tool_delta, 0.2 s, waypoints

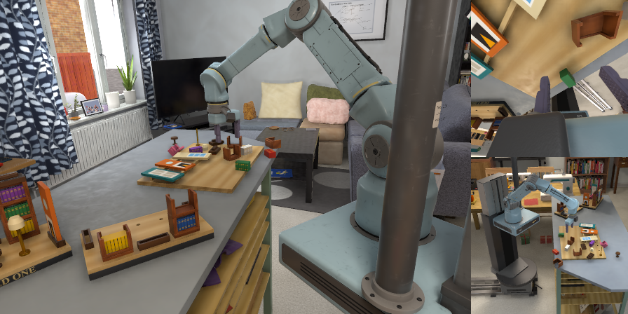R -65 278 1031, 0 100 -1, 77 1 64, 71. Camera 393, -1 32 95, 100 4 0

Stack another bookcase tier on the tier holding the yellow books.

R527535513500501498500
